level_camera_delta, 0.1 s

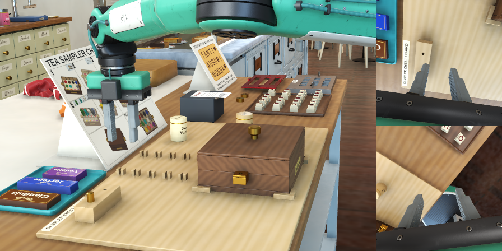R 340 220 1659, 0 100 0, 89 1 45, 55. L -135 299 1062, 1 100 0, 95 -1 -31, 35. Base. Camera 451, -1 26 97, 100 3 0

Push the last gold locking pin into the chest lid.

R500500500 L460508465500500501500 B500500500
